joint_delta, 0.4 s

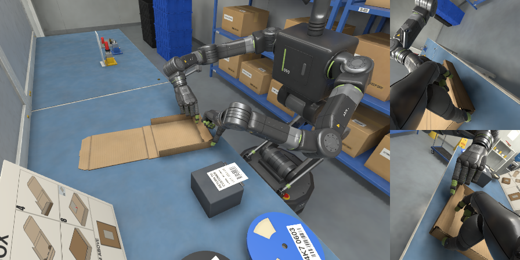R joints 84 26 -67 65 -70 73 128, 588 -59 836, -10 17 -98, 9 98 16, 44, tips 15 5 124, 14 85 125, 6 43 75, -10 40 66, -21 40 59. L joints 68 24 -40 76 92 -85 -79, 578 71 838, 24 -26 -94, 35 92 -16, 60, tips 17 4 125, 11 -98 125, 6 -43 74, -10 -40 66, -22 -39 59. Torso joints 179. Base. Camera 949 631 1386, -37 -69 -62, -89 46 2

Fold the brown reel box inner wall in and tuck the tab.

R563391436350481645447484t503511500i500499500m500500500l500500500 L501499498501497502502485t497494500i503505501m500500500r500500500l500500500 B500500500
